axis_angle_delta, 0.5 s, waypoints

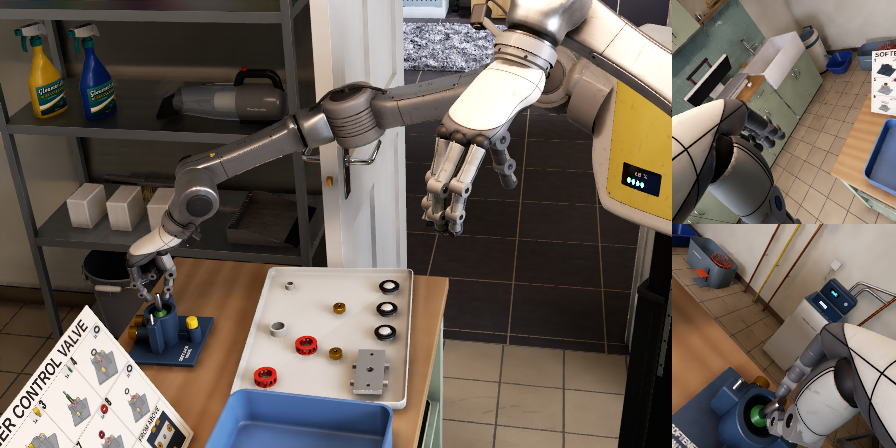R 599 -792 115, 0 0 -100, 74 -67 0, 9, tips 15 31 134, 17 63 135, 7 48 68, -11 46 60. L 652 6 626, 0 0 -100, -100 0 0, 104, tips 9 10 133, 25 -112 135, 7 -113 135, -11 -113 131. Base. Camera 1355 527 1096, -60 -63 -50, -70 71 -5

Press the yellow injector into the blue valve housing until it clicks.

right position: -0.1 0.2 2.6; rotation: 0.01 0.00 -1.00 15.4; gripper: 2.2; thumb: -0.1 -0.7 0.0; index: -0.1 1.3 0.0; middle: 0.0 -0.1 1.0; ring: 0.0 -0.2 1.1
left position: 0.0 0.0 0.0; rotation: 0.49 0.86 0.17 0.1
base: 0.0 0.0 0.0
